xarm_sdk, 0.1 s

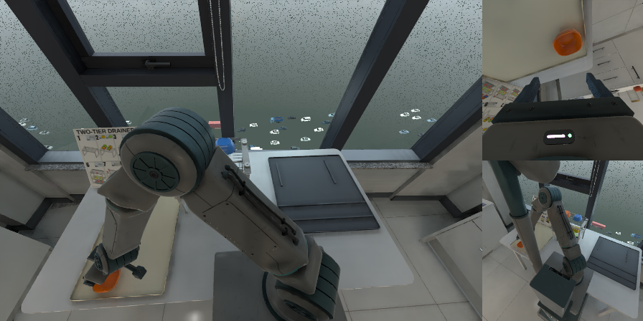R 162 568 158, 10 63 -77, -96 27 10, 94. Base. Camera 2 145 790, 66 -4 -75, -6 -100 0
arm.set_servo_cartesian([161.9, 567.7, 157.9, 172.7, 39.4, -110.6])
arm.set_gripper_position(724)
base.move(0.0, 0.0, 0.0)

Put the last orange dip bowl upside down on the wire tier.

arm.set_servo_cartesian([144.5, 580.4, 133.0, 178.4, 37.1, -95.1])
base.move(0.1, 0.1, 0.0)
